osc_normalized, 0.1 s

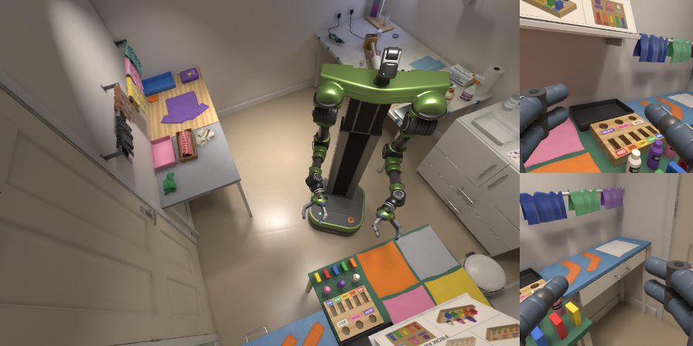R 554 -195 310, 98 -18 -9, -18 -98 0, 70, tips 0 -44 145, 12 43 147, -12 42 146. L 554 184 311, 99 9 4, 9 -100 0, 70, tips 0 45 146, 12 -42 147, -12 -43 147. Base. Camera 1058 -194 1595, -48 -24 -85, -27 96 -11

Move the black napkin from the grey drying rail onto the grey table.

[0.000, 0.000, 0.000, 0.000, 0.000, 0.000, -0.12, 0.000, 0.000, 0.000, 0.000, 0.000, 0.000, 0.000, 0.000, 0.000, 0.000, 0.000, 0.000, 0.000, 0.000, 0.000, -0.12, 0.000, 0.000, 0.000, 0.000, 0.000, 0.000, 0.000, 0.000, 0.000, -0.082, -0.082, -0.061]
